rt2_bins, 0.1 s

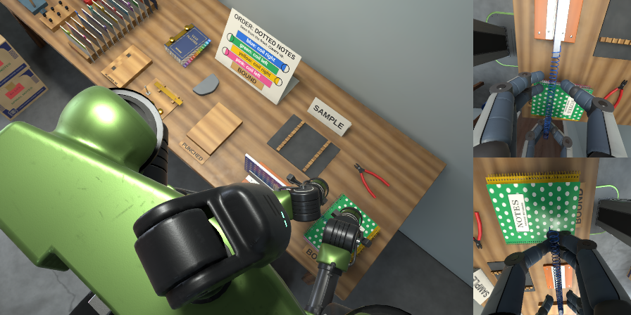R 380 -141 143, 0 0 -100, -100 2 0, 0, tips 0 0 141, 12 0 145, -12 0 145. L 378 -18 167, -1 4 -100, 100 -1 -1, 25, tips 0 22 145, 12 -21 146, -12 -21 146. Base. Camera 33 -53 1336, 26 23 -94, 65 -76 -1

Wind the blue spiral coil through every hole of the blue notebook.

0 128 128 128 128 128 128 255 128 128 128 128 128 128 128 128 128 127 128 128 127 100 127 204 128 128 128 128 128 128 128 128 128 128 128 128
